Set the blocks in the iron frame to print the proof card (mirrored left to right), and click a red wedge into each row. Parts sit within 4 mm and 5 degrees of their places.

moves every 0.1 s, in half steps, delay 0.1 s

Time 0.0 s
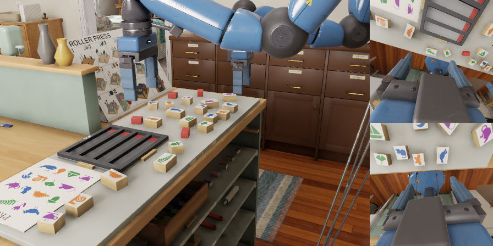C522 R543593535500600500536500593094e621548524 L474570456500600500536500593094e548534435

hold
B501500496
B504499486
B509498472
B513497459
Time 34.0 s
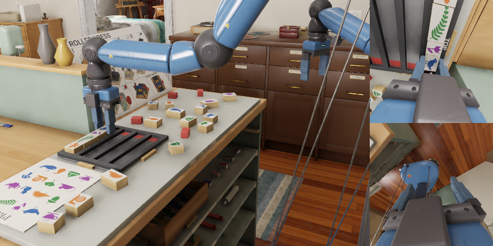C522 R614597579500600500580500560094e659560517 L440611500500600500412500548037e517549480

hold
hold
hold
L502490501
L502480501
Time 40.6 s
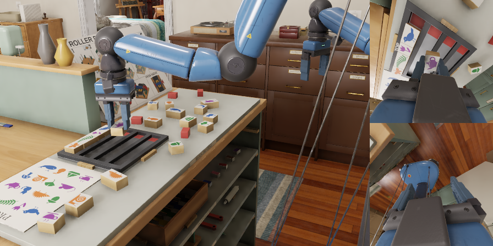C522 R614597579500600500580500560094e659560517 L450603484500600501598500479033e529556472

L442512436499536502500
L462516460499522502500
L481514482499510502500
L493510495
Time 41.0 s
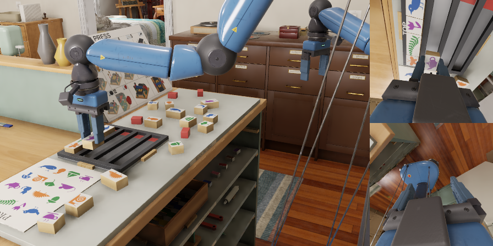C522 R614597579500600500580500560094e659560517 L438606470500600500589500454033e517550468

L498506499
L500502500
hold
hold
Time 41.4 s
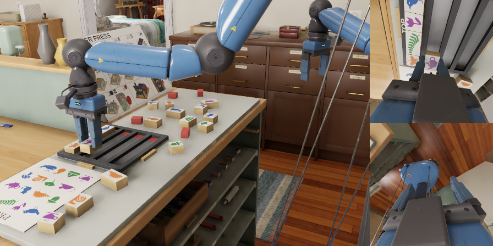C522 R614597579500600500580500560094e659560517 L437607469500600500588500453033e517550468

L500506500
L500512497
L497516493
L497516493
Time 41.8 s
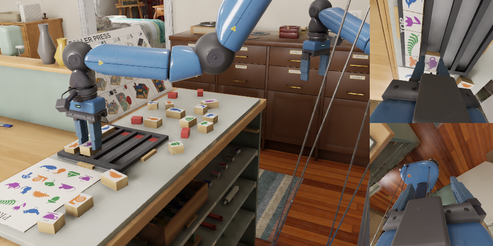C522 R614597579500600500580500560094e659560517 L437609469500600500588500453033e517550468

L496510492
L496504492500500500510
L496500495500500500506
hold
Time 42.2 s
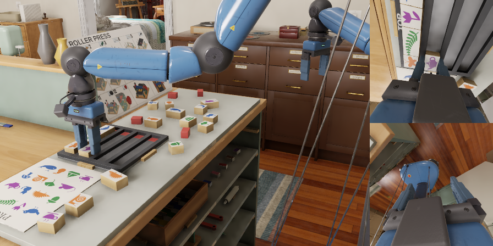C522 R614597579500600500580500560094e659560517 L436611467500600500588500452033e516550468

hold
L500500497
hold
L502498501
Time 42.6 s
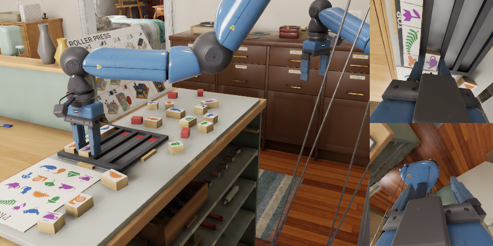C522 R614597579500600500580500560094e659560517 L436611467500600500588500453039e516549467

L502490501
L502480501
L500470500
L503468502500498500506
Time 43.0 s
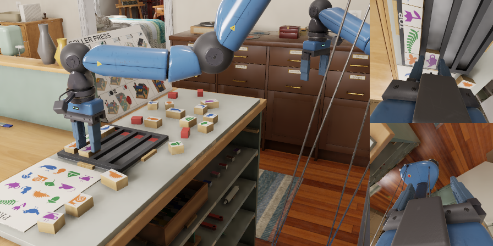C522 R614597579500600500580500560094e659560517 L436608467500600500588500453039e516550467

L518480513500490500500
L536492526500482500500
L562498544500468500500
L585500561501454498500
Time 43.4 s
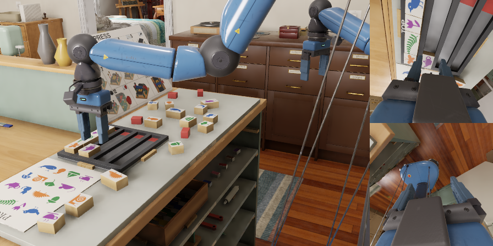C522 R614597579500600500580500560094e659560517 L441605471499600500593500462045e520552468

L600500569501446498500
L604500574500444500500
L606502576500442500500
L604502574501442498500
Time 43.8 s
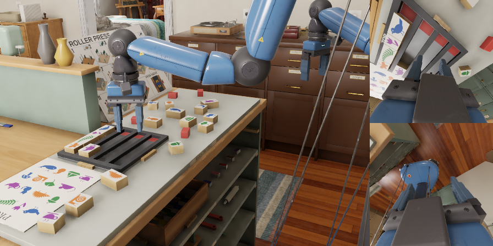C522 R614597579500600500580500560094e659560517 L463605487499600500600501502045e539559472

L604500574501442498500
L606500576501442498500
L606502576501442498500
L606502576501442498500
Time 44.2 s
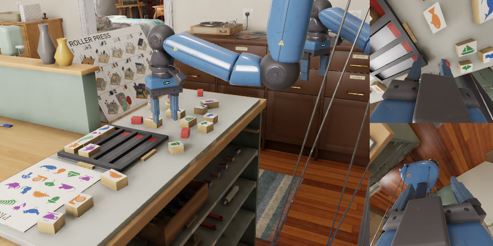C522 R614597579500600500580500560094e659560517 L487605503499600499589501545045e556562470

L606500576501444498500
L602500573501444498500
L588502563501452498500
L570504550501462498500
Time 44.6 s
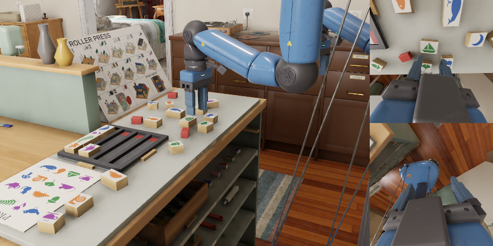C522 R614597579500600500580500560094e659560517 L509604519499600499563501578045e565562465

L543504533501476498500
L520504517503488500500
L507506507
L500508503
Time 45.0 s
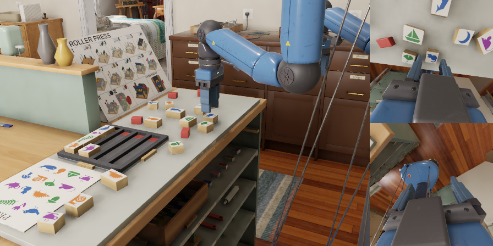C522 R614597579500600500580500560094e659560517 L518605525499600500549500587045e566562463

hold
hold
hold
L500512500
L500524500
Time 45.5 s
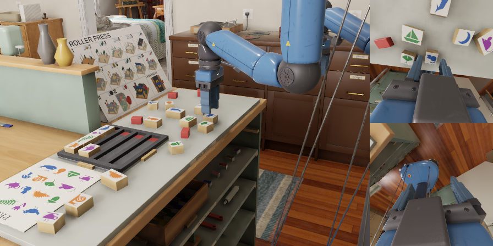C522 R614597579500600500580500560094e659560517 L517606525500600500550500587045e566562463

L500530500500498500500
L500528500500498500479
L501516498
hold
